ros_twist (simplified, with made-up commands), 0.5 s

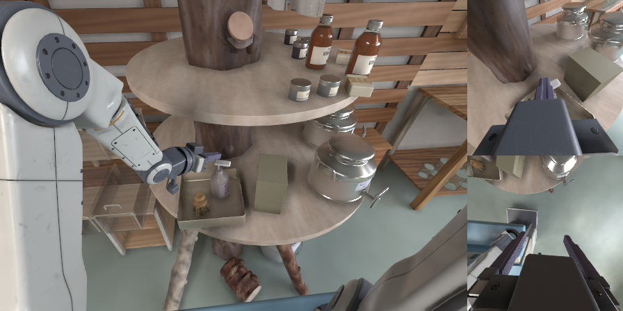R 461 -398 522, 0 0 -100, 0 -100 0, 80. L 753 -7 191, 65 -56 -52, -65 -76 0, 0. Camera 244 -9 637, 75 -8 -66, -10 -99 0

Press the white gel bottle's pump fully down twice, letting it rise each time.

right_twist: {linear: {x: 0.000, y: 0.000, z: 0.000}, angular: {x: 0.00, y: 0.00, z: 0.00}}
right_gripper: {position: 0.080}
left_twist: {linear: {x: 0.001, y: -0.001, z: -0.024}, angular: {x: 0.00, y: 0.00, z: 0.00}}
left_gripper: {position: 0.000}
